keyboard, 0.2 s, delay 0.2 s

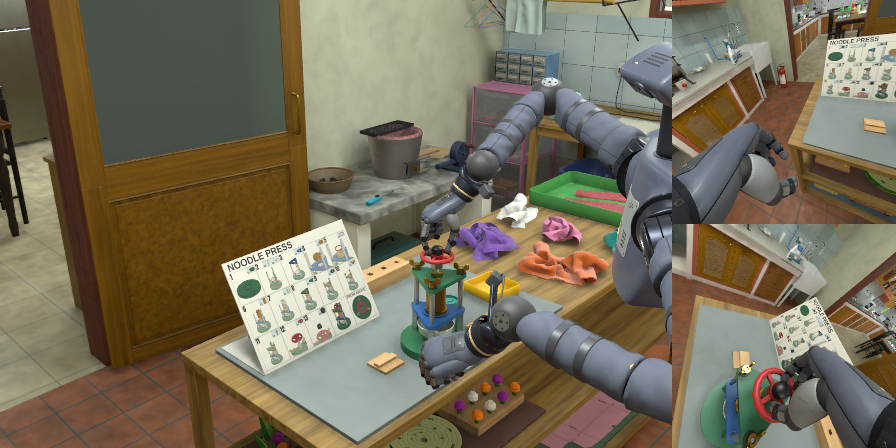R 221 700 1569, 0 100 1, -100 0 -9, 18, tips 15 23 124, 15 70 126, 7 43 74, -10 40 66, -21 39 59. L 168 743 1106, 4 91 42, 100 0 -9, 15, tips 15 -26 124, 15 -68 125, 7 -43 74, -10 -40 66, -22 -39 59. Base. Camera 978, -1 37 93, 100 3 0

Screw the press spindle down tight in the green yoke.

R> a1 s1 q13
